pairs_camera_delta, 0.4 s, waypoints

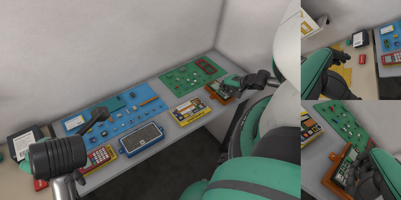R 371 -31 1045, 9 54 84, -61 -64 47, 0, tips 17 41 106, 20 51 107, 7 43 69, -10 40 62, -21 40 56. L -202 156 500, 3 66 75, 83 40 -39, 96, tips 15 12 123, 21 -106 124, 4 -106 125, -12 -107 122, -28 -104 102. Base. Camera 812, -3 -66 -75

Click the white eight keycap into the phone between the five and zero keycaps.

R: position x=+3 y=-15 z=-11 rotation rx=-0.1 ry=+0.0 rz=+0.1 grip=+4 thumb thumb_x=+0 thumb_y=-9 thumb_z=+1 index index_x=-2 index_y=+11 index_z=+1 middle middle_x=+0 middle_y=+0 middle_z=+4 ring ring_x=+0 ring_y=+0 ring_z=+2 little little_x=+0 little_y=+0 little_z=+2 | L: position x=+0 y=+0 z=+0 | base forward=+0 left=+0 turn_left=+0.0
